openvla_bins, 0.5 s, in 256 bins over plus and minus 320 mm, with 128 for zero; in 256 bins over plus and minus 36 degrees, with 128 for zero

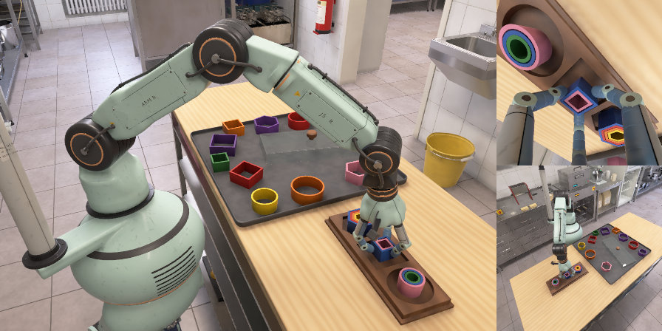R 303 177 912, 21 81 55, -54 -37 75, 44, tips 0 -29 146, 26 15 146, -27 15 147. Base. Camera 705, -1 -83 -56

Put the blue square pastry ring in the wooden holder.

128 129 128 128 128 128 103 128 124 128 132 130 128 124 130 129 128 128 128
